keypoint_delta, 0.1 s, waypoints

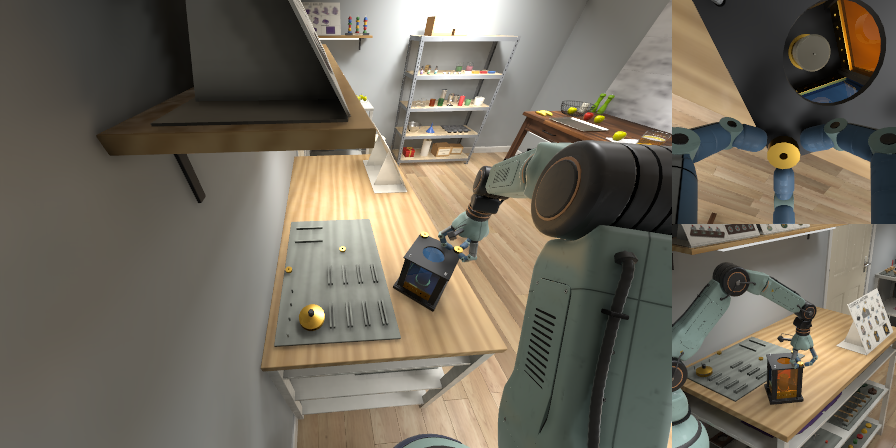R 387 539 479, -1 100 0, -3 0 100, 32, tips 0 -24 132, 20 12 133, -21 12 133. Base. Head -5 41. Camera 712, 0 66 75, 100 0 0

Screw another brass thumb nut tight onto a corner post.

R500500501530500515470500482t500500499i499499500m500500500 B500500500 E502500
